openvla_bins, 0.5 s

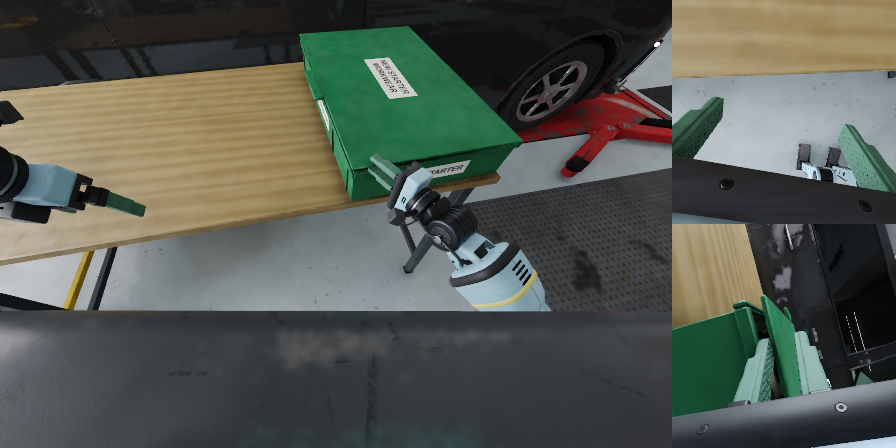R 90 -132 539, -63 -67 39, 5 -54 -84, 22. L -395 -27 405, 2 21 98, 100 5 -3, 110. Base. Head 0 58. Camera 518, 0 -53 -85

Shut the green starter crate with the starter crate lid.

157 149 94 128 127 128 236 128 128 128 128 128 128 255 128 128 128 128 128
